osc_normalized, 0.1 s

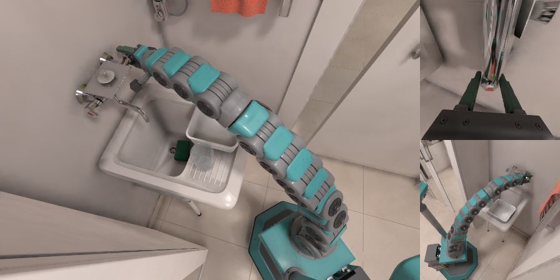R 793 344 995, 87 38 -32, 24 24 94, 40. Camera 177 336 1466, 42 -16 -89, -47 -88 -6

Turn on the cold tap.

[-0.003, 0.001, -0.002, 0.060, -0.052, 0.000, 0.40]
